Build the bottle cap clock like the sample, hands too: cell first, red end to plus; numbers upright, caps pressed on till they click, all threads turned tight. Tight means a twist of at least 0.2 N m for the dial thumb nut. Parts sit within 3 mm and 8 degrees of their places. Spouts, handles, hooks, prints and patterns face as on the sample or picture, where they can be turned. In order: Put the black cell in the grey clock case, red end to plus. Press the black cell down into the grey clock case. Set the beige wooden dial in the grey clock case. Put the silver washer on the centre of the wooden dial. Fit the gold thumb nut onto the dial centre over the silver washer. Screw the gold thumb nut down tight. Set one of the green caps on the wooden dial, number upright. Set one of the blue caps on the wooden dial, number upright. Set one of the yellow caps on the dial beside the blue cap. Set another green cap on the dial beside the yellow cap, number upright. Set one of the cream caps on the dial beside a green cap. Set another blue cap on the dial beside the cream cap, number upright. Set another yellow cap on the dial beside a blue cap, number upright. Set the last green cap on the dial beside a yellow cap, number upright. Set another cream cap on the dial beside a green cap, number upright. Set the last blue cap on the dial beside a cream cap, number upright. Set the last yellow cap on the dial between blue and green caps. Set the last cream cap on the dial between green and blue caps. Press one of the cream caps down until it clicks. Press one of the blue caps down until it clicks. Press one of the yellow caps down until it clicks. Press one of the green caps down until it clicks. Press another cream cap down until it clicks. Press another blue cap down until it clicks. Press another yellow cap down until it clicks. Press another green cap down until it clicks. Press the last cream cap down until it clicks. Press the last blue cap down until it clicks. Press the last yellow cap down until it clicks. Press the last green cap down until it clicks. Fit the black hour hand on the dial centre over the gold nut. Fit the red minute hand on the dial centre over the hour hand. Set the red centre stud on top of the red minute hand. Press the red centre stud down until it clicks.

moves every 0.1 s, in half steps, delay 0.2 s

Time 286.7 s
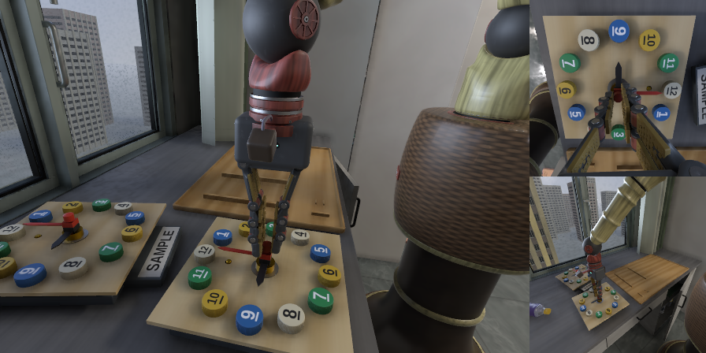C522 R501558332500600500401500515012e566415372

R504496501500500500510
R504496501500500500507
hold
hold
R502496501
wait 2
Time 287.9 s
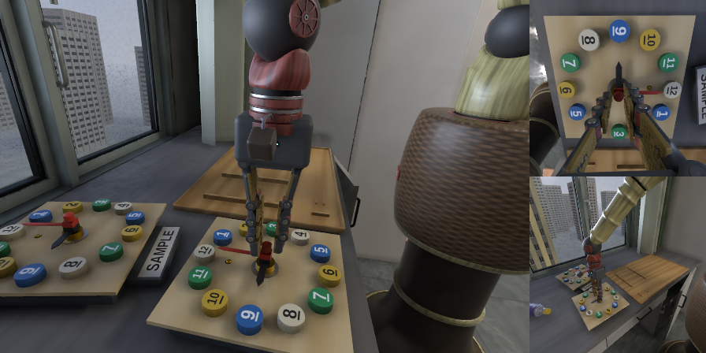C522 R501558332500600500401500515019e566415372

R502490501
hold
R502496501500500500481
hold
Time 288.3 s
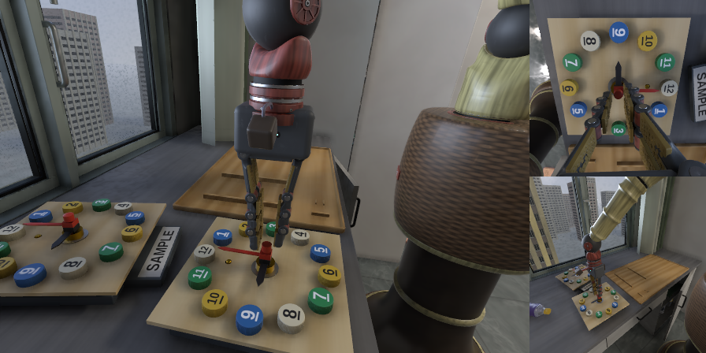C522 R501555332500600500401500515019e567413373

hold
hold
hold
hold
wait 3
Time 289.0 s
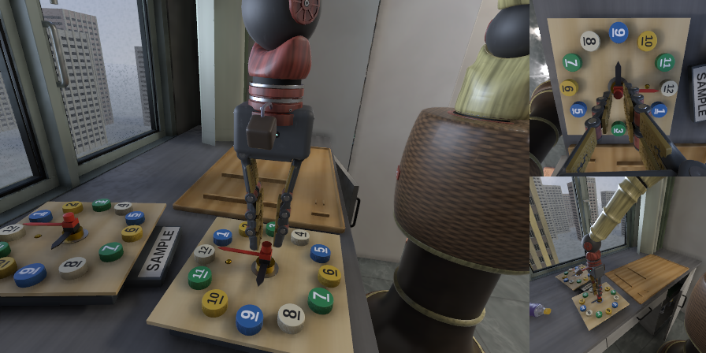C522 R501555332500600500401500515017e567413373

hold
R504498501
R505508504
R507520505
